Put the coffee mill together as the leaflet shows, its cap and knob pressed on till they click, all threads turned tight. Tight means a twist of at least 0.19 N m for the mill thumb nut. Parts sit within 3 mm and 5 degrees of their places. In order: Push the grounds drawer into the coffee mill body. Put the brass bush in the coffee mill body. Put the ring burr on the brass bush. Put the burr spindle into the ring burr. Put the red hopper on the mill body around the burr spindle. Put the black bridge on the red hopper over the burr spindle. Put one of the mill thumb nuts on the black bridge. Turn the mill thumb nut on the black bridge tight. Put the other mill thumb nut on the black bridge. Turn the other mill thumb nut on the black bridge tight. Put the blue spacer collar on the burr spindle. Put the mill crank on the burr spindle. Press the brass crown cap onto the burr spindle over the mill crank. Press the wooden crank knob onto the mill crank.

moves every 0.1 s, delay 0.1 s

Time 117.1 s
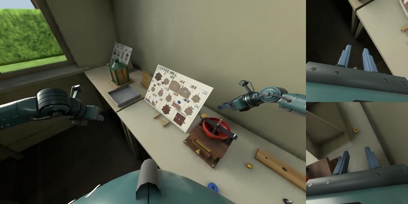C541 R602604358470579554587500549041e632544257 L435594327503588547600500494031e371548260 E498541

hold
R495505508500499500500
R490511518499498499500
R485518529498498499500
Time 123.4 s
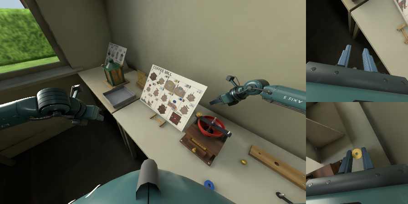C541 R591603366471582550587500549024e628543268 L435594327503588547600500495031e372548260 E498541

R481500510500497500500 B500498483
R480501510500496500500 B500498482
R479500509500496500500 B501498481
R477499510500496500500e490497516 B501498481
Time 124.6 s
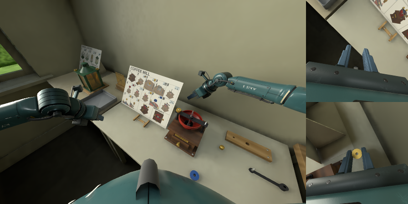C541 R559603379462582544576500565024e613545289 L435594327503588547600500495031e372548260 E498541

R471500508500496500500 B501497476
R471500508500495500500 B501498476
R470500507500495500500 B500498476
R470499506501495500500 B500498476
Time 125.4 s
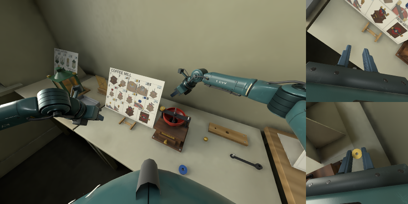C541 R533603385456582537565500576024e596547302 L435594327503588547600500495031e371548260 E498541

R472500502500496500500e481497509 B500498478
R474499503501496500500 B500498479
R475500503500496500500 B501498480
R475500502500496500500 B501498481
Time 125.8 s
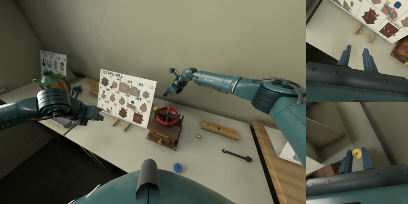C541 R521603387454582535560500580024e588547306 L435594327503588547600500495031e371549260 E498541

R477499501500496500500 B500498482
R479500500500497500500 B500498483
R480499500500497500500 B500498484
R481500501500497500500 B501499484
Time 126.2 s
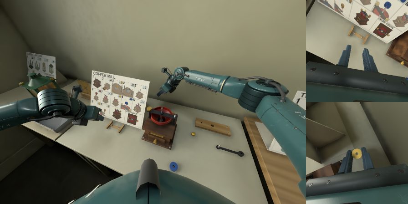C541 R509603387452582532555500583024e578548309 L435595327503588547600500495031e372549261 E498541

R482500500500497500500 B501499486
R484500500500498500500 B500499488
R486500499500498500500 B500499489
R488500499501498500500 B500499490
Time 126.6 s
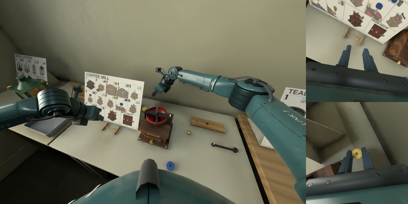C541 R502603387451582530552501585024e573548311 L435595327503588547600500495031e372549260 E498541

R489500500500498500500 B500499491
R492500500 B500499493
R493499500500499500500 B500499495
R496500500 B500500496
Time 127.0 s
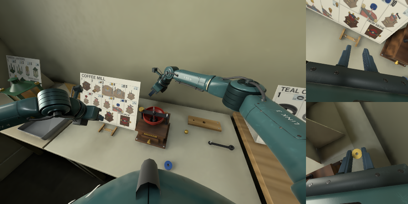C541 R497603387450582528550501587024e568549311 L435595327503588547600500495031e372549260 E498541

R497500500
hold
hold
hold
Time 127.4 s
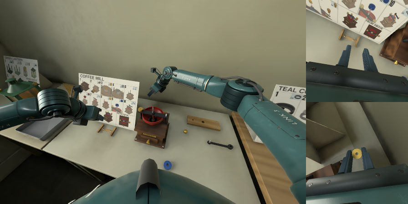C541 R496603387450582528549500587024e567549312 L435595327503588547600500495031e372549260 E498541

R504497492500502500500
R508494483500504500500
R513490472500505500500
R515487464500507500500
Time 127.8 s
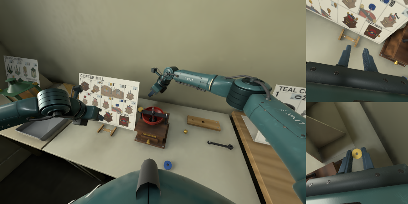C541 R498601382451582531553500585024e578545310 L435595327503588547600500494031e372549260 E498541

R517486461499508500500
R518486459499509500500
R518485458499509500500
R518485458500508500500
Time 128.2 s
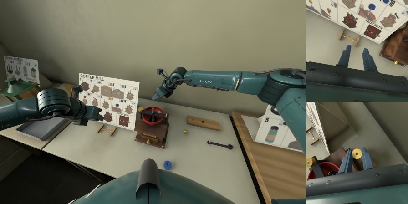C541 R505596367455582536562500578024e590538305 L435595327503588547600500494031e372549260 E498541

R518485458500508500500
R518485458499509500500e524485482
R518485459499509500500
R518486460500509499500
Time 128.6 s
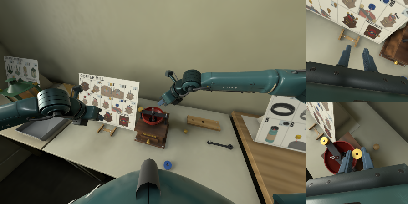C541 R513589348460582541572500570024e603531297 L435595327503588547600500494031e371549260 E498541

R517492463500508499500
R515499468499507500500
R508508481499504500500
R503514494
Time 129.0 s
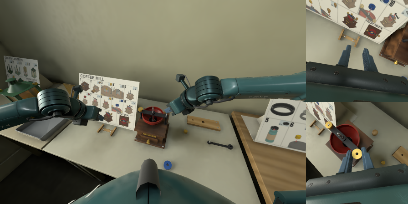C541 R520585332465582546580500560024e612530290 L435595327503588547600500494031e372549260 E498541

R500511499
hold
R500500500
hold
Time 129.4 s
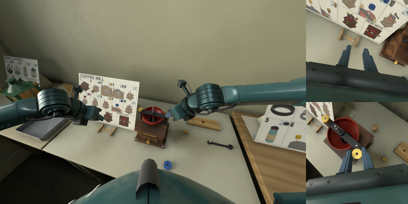C541 R521589330466582546580500560024e612532290 L435595327503588547600500495031e372549260 E498541

R500500501 L501500499500501500522
R496500505 L507500490500505500500
R493501510e490497508 L515500482500511500500
R492501512 L526501484501521500500
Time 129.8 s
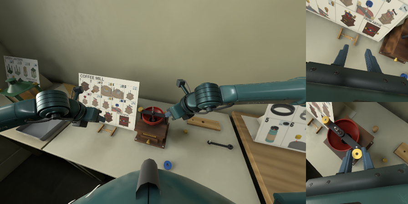C541 R519590332466582546580500560024e610531292 L439595323507588547599500486052e371548259 E498541

R493500510 L537503489501529500500
R495500506 L547506489500532500500
L552509486500531499500
R500503500 L553512483500529499500
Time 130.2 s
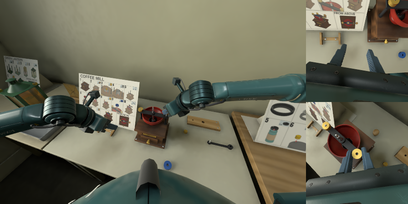C541 R517590335466582546580500560024e608531294 L455597319524588541586500448053e373550263 E498541

R500506499 L551513481500526499500e521511531
R500507499 L549515478500523499500
R500507500 L547516474501522499500
L544518469501522499500
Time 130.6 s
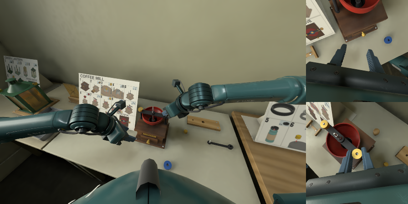C541 R517592335466582546580500560024e608532294 L478603310539588529559500420053e382556276 E498541

L541519467500522499500
L540520469500523499500
L540520473500524499500e532513522
L543521481500525500500
